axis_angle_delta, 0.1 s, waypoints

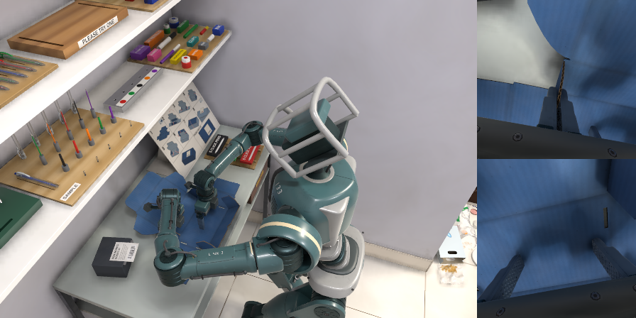R 424 -39 765, 0 0 -100, 0 -100 0, 100. L 501 107 803, 10 0 -99, -2 -100 0, 3. Base. Camera -53 819 1984, 27 -68 -68, -93 -36 -1

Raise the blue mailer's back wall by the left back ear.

right position: -0.1 -0.1 -1.4; rotation: 0.82 0.55 0.17 1.0; gripper: 10.0
left position: -2.2 0.3 -0.1; rotation: 0.01 -1.00 0.00 23.4; gripper: 0.3
base: 0.0 0.0 0.0
